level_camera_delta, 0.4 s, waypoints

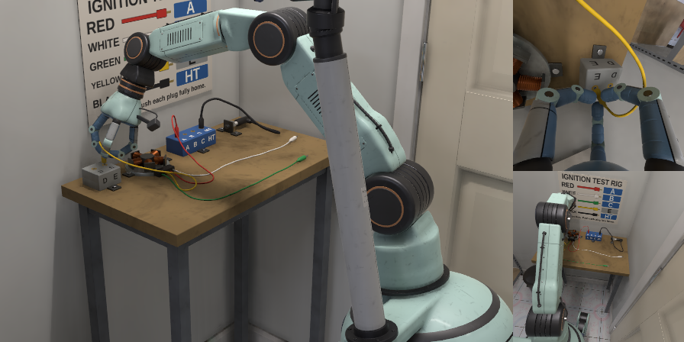R -336 620 1510, -39 89 -23, -78 -45 -43, 10, tips 0 -12 131, 13 5 132, -12 5 132. Base. Camera 1480, 0 40 92, 100 -1 0

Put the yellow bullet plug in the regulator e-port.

R500489500512500480510t500495501i502504500m496504500 B500500500
